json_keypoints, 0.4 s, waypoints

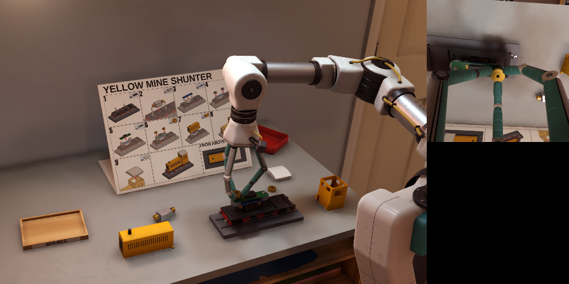R 497 58 103, 0 0 -100, 55 84 0, 20, tips 0 -16 199, 14 8 199, -14 8 199. Camera -419 768 878, 72 -50 -48, -54 -84 5
{"arm": {"points": [496.9, 57.5, 222.8, 485.9, 41.0, 102.7, 507.8, 74.4, 102.8], "thumb": [0.0, -16.5, 198.7], "index": [14.1, 8.0, 199.3], "middle": [-14.3, 8.1, 199.0]}}

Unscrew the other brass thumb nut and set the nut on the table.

{"arm": {"points": [501.1, 91.9, 222.6, 492.1, 83.4, 102.6, 509.4, 101.4, 102.6], "thumb": [0.0, -10.2, 196.7], "index": [4.7, 2.2, 195.5], "middle": [-5.2, 3.9, 195.9]}}
